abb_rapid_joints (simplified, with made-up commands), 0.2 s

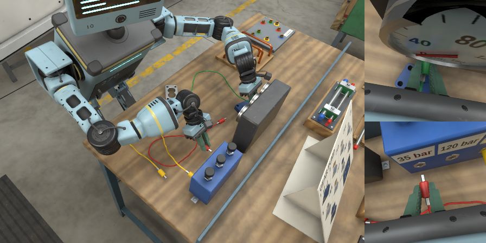R joints 115 10 -77 86 52 -91 69, 623 10 61, 53 2 -85, 5 -100 1, 16. L joints 112 57 -74 100 63 -75 46, 637 342 57, 53 2 -85, 6 -100 1, 16. Torso joints 337. Base. Camera 899 -490 928, -38 48 -79, 72 69 6
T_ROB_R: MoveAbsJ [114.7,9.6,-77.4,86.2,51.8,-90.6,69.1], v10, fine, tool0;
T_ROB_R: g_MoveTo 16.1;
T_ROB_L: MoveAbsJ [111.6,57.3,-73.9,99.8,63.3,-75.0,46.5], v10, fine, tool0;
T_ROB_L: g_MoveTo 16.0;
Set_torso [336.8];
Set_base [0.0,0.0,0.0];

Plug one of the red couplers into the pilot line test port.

T_ROB_R: MoveAbsJ [114.7,9.0,-77.4,84.4,51.7,-89.8,68.1], v40, fine, tool0;
T_ROB_R: g_MoveTo 0.5;
T_ROB_L: MoveAbsJ [111.7,57.3,-73.9,99.8,63.5,-75.1,46.4], v10, fine, tool0;
T_ROB_L: g_MoveTo 0.3;
Set_base [0.1,0.0,0.0];
